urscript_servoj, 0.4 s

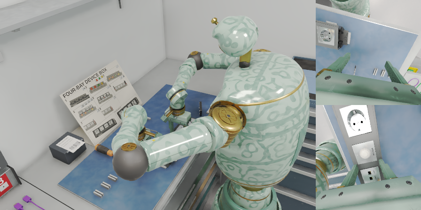R joints 91 9 -97 111 -133 103 -18, 351 25 72, 0 0 -100, 100 -1 0, 61. L joints 122 67 -121 130 117 -91 87, 382 288 126, 0 0 -100, 2 100 0, 102. Torso joints 281. Base. Camera -121 884 904, 46 -69 -56, -86 -51 -8
servoj([1.5879, 0.1536, -1.6919, 1.9421, -2.3286, 1.8029, -0.3175]) # right
rq_move(114) # right
servoj([2.1378, 1.1671, -2.1190, 2.2767, 2.0468, -1.5948, 1.5248]) # left
rq_move(19) # left
set_torso([0.281])
set_base([0.000, 0.000, 0.0000])

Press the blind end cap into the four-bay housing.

servoj([1.6821, 0.3467, -1.6335, 2.0464, -2.2401, 1.8416, -0.5041]) # right
servoj([2.1163, 1.1056, -2.0959, 2.2577, 2.0523, -1.5795, 1.4618]) # left
set_base([0.000, 0.000, -0.0002])
